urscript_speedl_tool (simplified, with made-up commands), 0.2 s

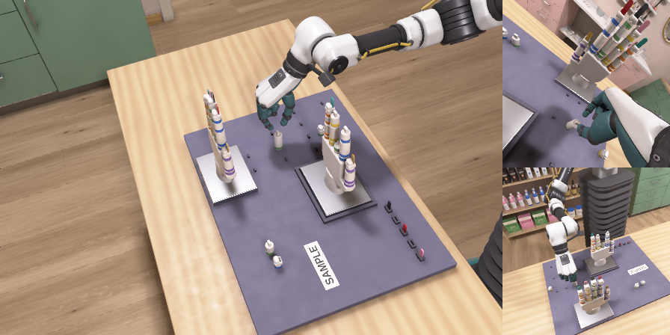R -17 842 848, 0 100 0, -95 0 -33, 7, tips 15 31 124, 15 63 125, 6 43 74, -10 40 66, -21 39 60. Base. Camera 1783, -7 76 65, 100 9 0

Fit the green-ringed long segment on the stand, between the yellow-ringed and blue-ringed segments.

speedl(in_tool([-0.005, -0.003, 0.009, 0.00, 0.00, 0.00]), a=5)
rq_move(236)
set_thumb([0.000, 0.000, 0.000])
set_index([0.000, 0.000, 0.000])
set_middle([0.000, 0.000, 0.000])
set_ring([0.000, 0.000, 0.000])
set_little([0.000, 0.000, 0.000])
set_base([0.000, 0.000, 0.00])
